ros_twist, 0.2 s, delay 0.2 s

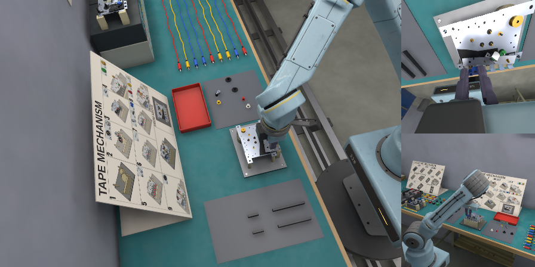R 443 -79 82, 0 0 -100, 1 -100 0, 17. Camera 622 276 791, 0 -52 -85, -97 19 -12

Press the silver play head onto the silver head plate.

twist: {linear: {x: -0.001, y: 0.000, z: 0.023}, angular: {x: 0.00, y: 0.00, z: 0.00}}
gripper: {position: 0.007}
